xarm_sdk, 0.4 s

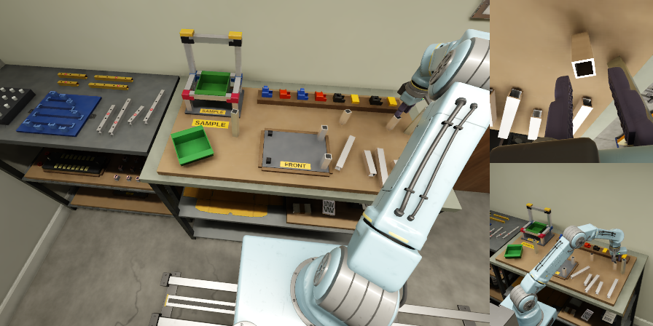R 626 -280 110, 0 0 -100, 54 -84 0, 31. Base. Camera 9 192 658, 54 6 -84, 10 -99 0
arm.set_servo_cartesian([625.9, -280.1, 110.0, -179.9, 0.2, 32.6])
arm.set_gripper_position(364)
base.move(0.0, 0.0, 0.0)

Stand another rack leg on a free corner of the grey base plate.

arm.set_servo_cartesian([625.9, -280.1, 101.6, -180.1, 0.2, 32.5])
base.move(0.0, -0.2, 0.0)
